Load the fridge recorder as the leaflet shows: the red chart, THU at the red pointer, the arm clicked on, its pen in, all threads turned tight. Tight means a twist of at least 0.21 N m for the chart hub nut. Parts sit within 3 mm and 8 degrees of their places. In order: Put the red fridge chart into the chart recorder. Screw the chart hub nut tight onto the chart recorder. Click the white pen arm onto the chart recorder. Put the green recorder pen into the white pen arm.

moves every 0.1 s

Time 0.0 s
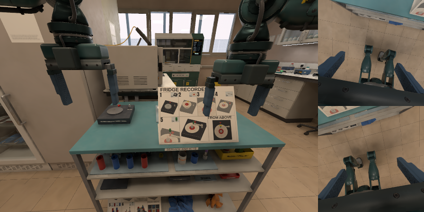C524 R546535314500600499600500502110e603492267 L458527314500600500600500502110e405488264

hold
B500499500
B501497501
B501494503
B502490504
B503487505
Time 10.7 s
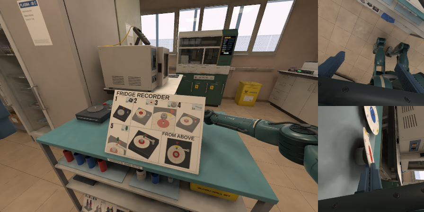C524 R533589412445534576481406528000e592550304 L427528283500600500600500501110e377508240

hold
hold
R500496500
R500490500499500499500
R500480500
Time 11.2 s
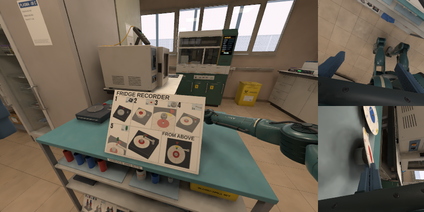C524 R533587412445535576481406529000e592548304 L427528283500600500600500501110e377508240

R500472500
R500468501
R500469500
R500477500
R500488500
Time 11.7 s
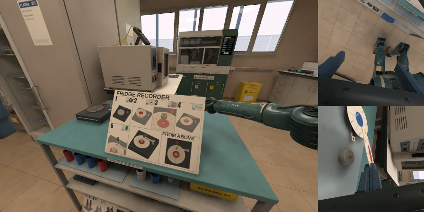C524 R533573412446535576480406529000e592536303 L427528283500600500600500501110e377508240

R500495501
hold
hold
hold
R500499500 L500499500
R500496500e500495500 L500495500e500496500
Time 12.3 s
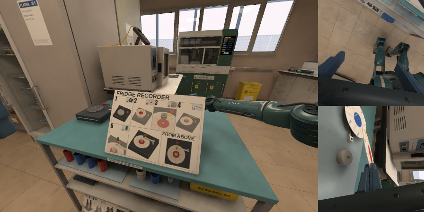C524 R533571412446535576480406529000e591535303 L427528283500600500600500501110e377507240

R500491499e500490500 L500490500e500491500
R500486499e500485500 L500486500e499486500
R500482500e500482500 L500482500e499482500
R500477501e500478500 L500478500e500479500
R500474500e500475500 L500474500e501477500
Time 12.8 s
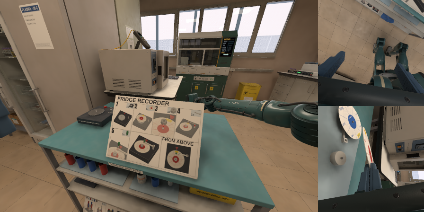C524 R533571412446535576480406529000e591534303 L427527283500600500600500502110e378507240

R500475500e500476499 L500475500e501477500
R500479500e500479500 L500478500e500478500
R500479500e500478500 L500479500e500478500
R500478500e500478500 L500479500e500479500
R500479500e500480500 L500480500e500480500
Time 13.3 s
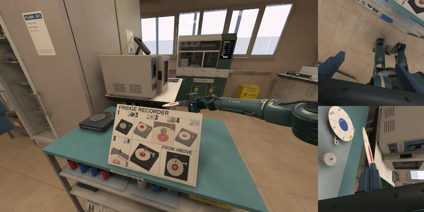C524 R533569412446535576480406529000e591533303 L427526283500600500600500501110e378507240

R500480500e500480500 L500480500e500480500
R500481500e500480500 L500480500e500480500
R500479500e500480500 L500479500e500479500
R500480500e500480500 L500480500e500480500
R500479500e500479500 L500480500e500480500
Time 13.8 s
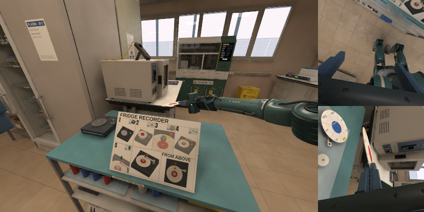C524 R533569412446535576480406529000e591533303 L427526283500600500600500501110e378507240

R500481500e500480500 L500481500e500480500
R500480500e500480500 L500480500e500480500
R500481500e500481500 L500481500e500481500
R500481500e500481500 L500481500e500481500
R500481500e500481500 L500481500e500480500
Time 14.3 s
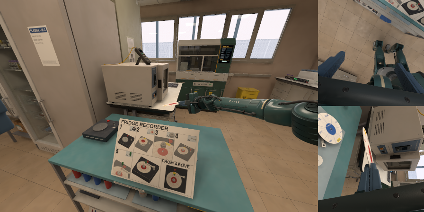C524 R533569412446535576480406529000e591533303 L427526283500600500600500501110e378507240

R500480500e500480500 L500480500e500480500
R500480500e500481500 L500481500e500481500
R500481500e500481500 L500481500e500481500
R500482500e501482500 L500481500e500481500
R500482500e501482500 L500482500e499481500
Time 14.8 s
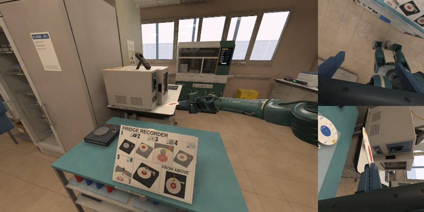C524 R533570412446535576480406529000e591532303 L427526283500600500600500501110e378506240

R500484500e501483500 L500485500e498482499
R500489500e500487500 L500489500e498486499
R500494500 L500493500e499493500
Le500498500
hold
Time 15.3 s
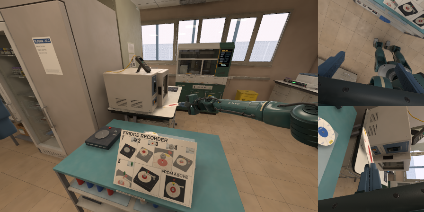C524 R533571412446535576480406529000e591535303 L427528283500600500600500501110e377508240

R500499500
hold
hold
L500500500 B502502504
B507507515
B512512527
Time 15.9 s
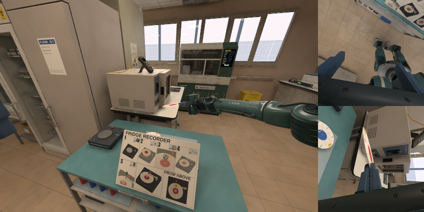C524 R533571412445535576481406529000e592535302 L427527283500600500600500501110e378508241

B512513529
B508509519
B503503507
B500500501
B500500502
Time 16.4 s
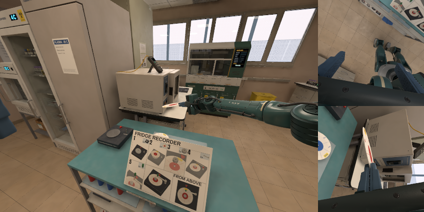C524 R533571412446535576480406529000e591535303 L427527283500600500600500501110e377508240

B502502505
B503503507
B504504508
B505504510
B505505512
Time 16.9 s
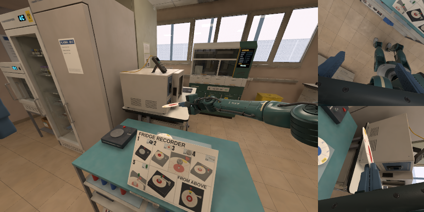C524 R533571412445535576480406529000e592535302 L427528283500600500600500501110e377508240

B505506513
B506506513
B507506514
B507506515
B507507516
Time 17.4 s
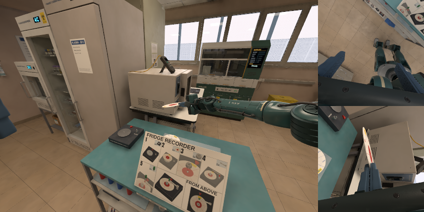C524 R533571412446535576480406529000e592535302 L427528283500600500600500501110e378508240

B507508517
B507508517
B507507517
B507507517
B508507517
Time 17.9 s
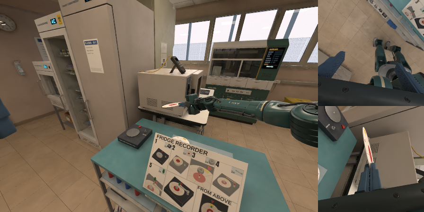C524 R533571412446535576480406529000e591535303 L427528283500600500600500501110e377508240

B508508517
B507508517
B506507516
B506506515
B506506514
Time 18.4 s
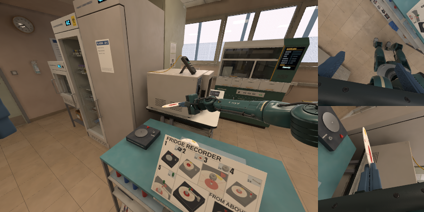C524 R533571412446535576480406529000e591535303 L427528283500600500600500501110e377508240

B506506513
B506505512
B505504511
B504504509
B503504507
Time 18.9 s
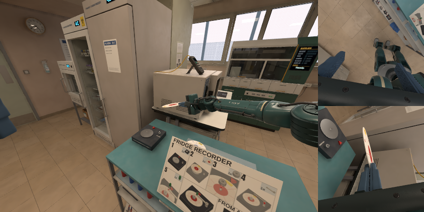C524 R533571412446535576480406529000e592534303 L427528283500600500600500501110e378508240

B502503506
B502502505
B502501503
hold
hold
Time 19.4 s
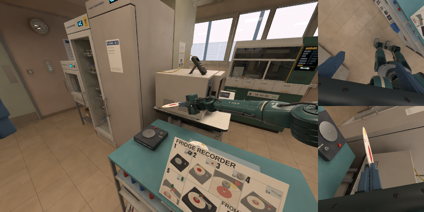C524 R533571412446535576480406529000e591534303 L427528283500600500600500501110e377508240

B500500501
B500501502
B501501503
B502502504
B502502504
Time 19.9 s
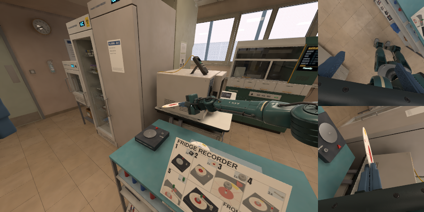C524 R533571412446535576480406529000e591535303 L427528283500600500600500501110e378508240

B502502504
B502502505
B503502506
B503503507
B503503507
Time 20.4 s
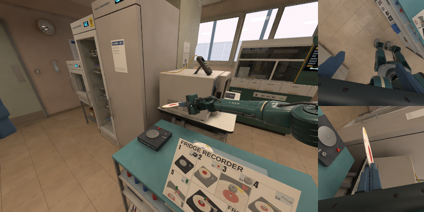C524 R533571412446535576480406529000e591535303 L427528283500600500600500501110e377508240

B503503507
B503503508
B503504508
B504504508
B504504508
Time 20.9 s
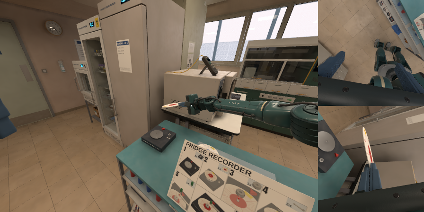C524 R533571412446535576480406529000e592535303 L427528283500600500600500501110e378508240

B504504509
B504504509
B504503509
B504503509
B503504508
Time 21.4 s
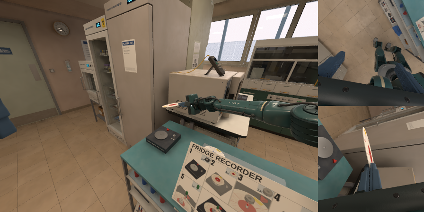C524 R533571412446535576480406529000e592534303 L427528283500600500600500501110e378508240

B503504508
B503503508
B504503508
B503503507
B503503507
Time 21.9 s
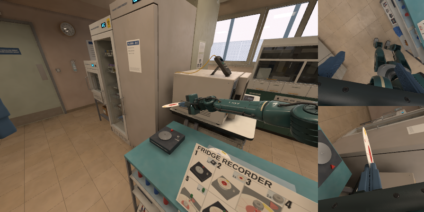C524 R533571412446535576480406529000e591534303 L427528283500600500600500501110e377508240

B503503506
B503503505
B502502505
B501502504
B501501504
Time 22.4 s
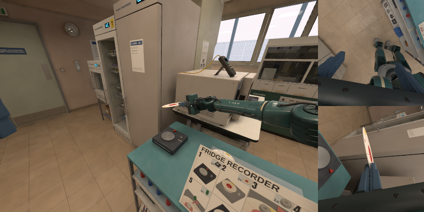C524 R533571412446535576480406529000e591535303 L427528283500600500600500501110e377508240

B501501503
B501501502
hold
B501500501
B504501507
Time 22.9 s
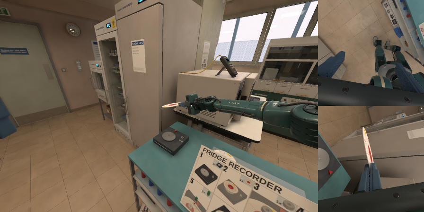C524 R533571412446535576480406529000e591535303 L427528283500600500600500501110e377508240

B512504520
B520507534
B528510548
B534512558
B538514565
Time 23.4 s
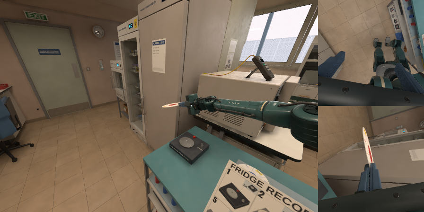C524 R532571412445535576480406529000e594535299 L427528283500600500600500501110e378508241

B540515570
B541516571
B539515568
B536513563
B531511555
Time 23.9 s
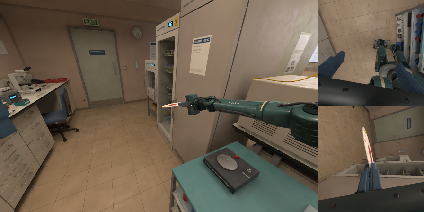C524 R533571412445535576480406529000e594535299 L427528283500600500600500501110e378508240

B524509542
B516506529
B508503514
hold
hold
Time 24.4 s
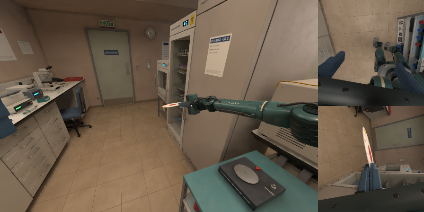C524 R533571412446535576480406529000e591534303 L427528283500600500600500501110e377508240

hold
hold
hold
hold
hold
R502494498
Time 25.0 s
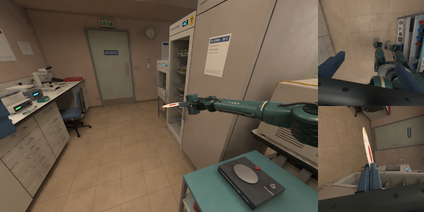C524 R533571412446535576480406529000e591535303 L427528283500600500600500501110e377508240

R506490495
R515494486
R525505477
R534519470
R538529466500502500500
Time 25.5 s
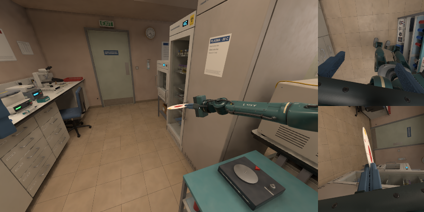C524 R543572403446535576480406529000e604533295 L427528283500600500600500501110e377508240

R541535467501511501500
R541537469502521501500
R541537471503529501500e518506482
R541536473503534501500e514519487
R541538474502536501500e508532495
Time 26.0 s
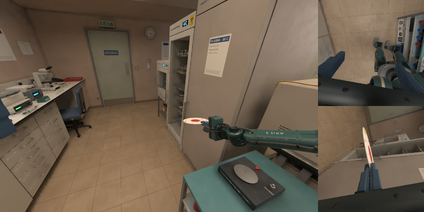C524 R566591386481531593494405530000e618539283 L427527283500600500600500502110e378507240

R539536475503536500500
R536532476503536500500
R533532476503536500500
R531530477503536499500e477525522
R531530476503536498500e473526523
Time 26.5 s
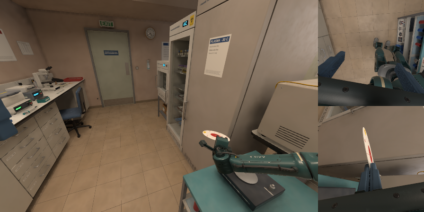C524 R584609373538527588511404524000e613555289 L427528283500600500600500502110e377508240

R528529476503536498500e472528520
R526529476503536498500e470531517
R523528477502535498500e469530515
R521528478502535497500e465529514
R518528479501536497500e461530512
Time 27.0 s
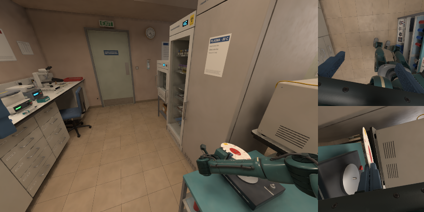C524 R600625359589519541517402508000e597569297 L427528283500600500600500501110e377508240

R514526480501534498500
R508521485501526498500
R504514491500518499500
R501507496500510500500
R500502499500503500500
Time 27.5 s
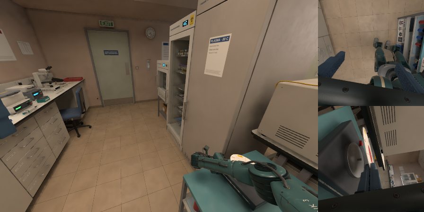C524 R604635352599516499516401500000e580581300 L427528283500600500600500501110e377508240

hold
hold
R501506498
R503511496
R504513495499499500500
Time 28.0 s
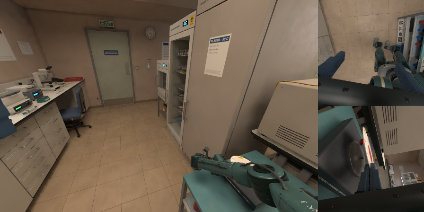C524 R605637351599515499515401500000e579583299 L427528283500600500600500501110e377508240

R503512496
R502510497
R500507499
R499505500
R500504500
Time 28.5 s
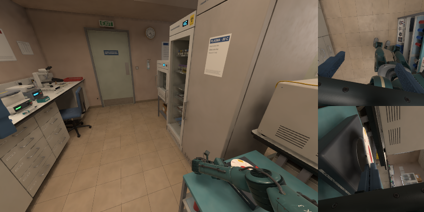C524 R606642350599516499516401501000e578586298 L427528283500600500600500501110e377508240

R500504500
R500503500
R500502500500500499500
hold
hold
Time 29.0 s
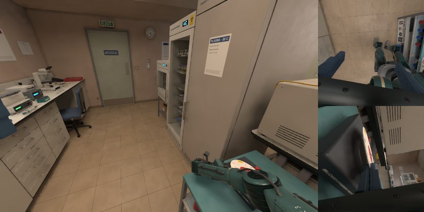C524 R606643350599515499515401501000e576587298 L427528283500600500600500501110e377508240

hold
R500499500500500500513
R500500500
hold
hold
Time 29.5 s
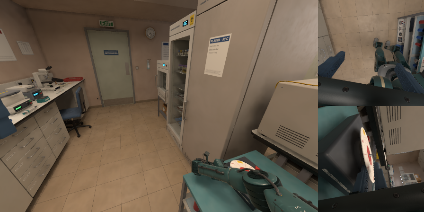C524 R606643350599515499515401501013e576587298 L427528283500600500600500501110e377508240

R500500500500500500511
hold
hold
hold
R500501500500500500508
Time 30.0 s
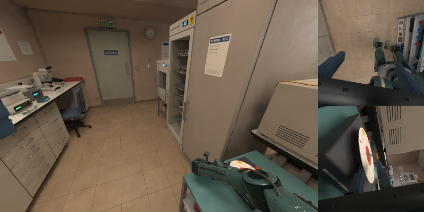C524 R606643350599515499515401501024e576587298 L427528283500600500600500501110e377508240

hold
hold
hold
R498500500
R494500500
R490500500
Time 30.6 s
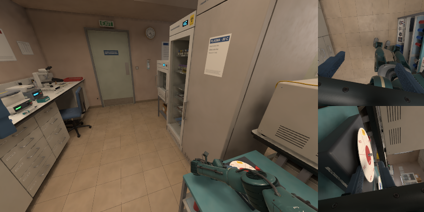C524 R604644350599515499515401501032e575587298 L427528283500600500600500501110e377508240

R487500500
R486500500
R488500500
R493500500
hold
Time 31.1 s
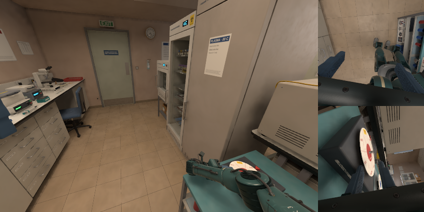C524 R598644350599515499515401501032e571588298 L427528283500600500600500501110e377508240

R499500500
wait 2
R495494501
R491488501500500501500
R492484503498500503500
R496483506495499506509e514481507
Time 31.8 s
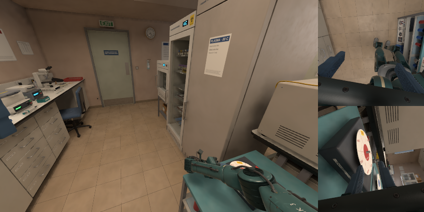C524 R596640350599516500516401501032e573585300 L427528283500600500600500501110e377508240

R503481517491498513500
R510480529487496520526
R516482536484493525500
R519486536482491528527
R522490530482488530500
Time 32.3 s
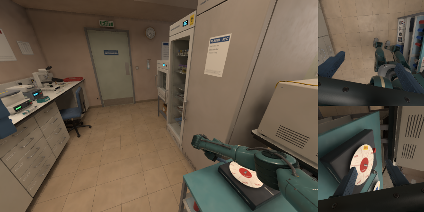C524 R600630364588548500546415526063e583571303 L427528283500600500600500501110e377508240

R524493520483485531527
R525496507485483531500
R525499494487481532525
R524502481489479531500
R522505470492479530500
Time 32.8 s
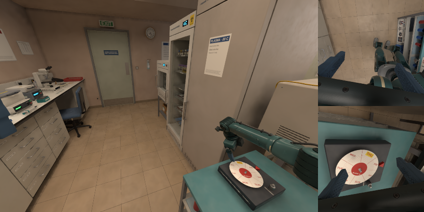C524 R613628368546589499569465563107e604563294 L427528283500600500600500501110e377508240

R517511464494480528500e543497461
R514515463496482526500
R508515473498486519500
R503513486500491512500
R499508496
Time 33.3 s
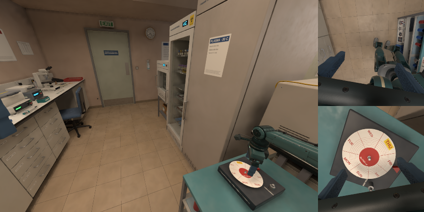C524 R620635352501600500551499586110e620563279 L427528283500600500600500501110e377508240

hold
hold
hold
hold
R500508499
R499517499499499501500
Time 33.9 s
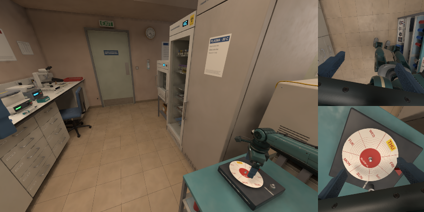C524 R620638351500600500551500586110e620564278 L427528283500600500600500501110e377508240

R499525499
R499528499
R499522499
R499512500
R500505500
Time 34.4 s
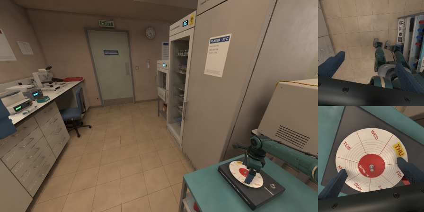C524 R620648351499600499550501586110e616569280 L427528283500600500600500501110e377508240

hold
R500503500499500500500
hold
hold
R500502499500510500500
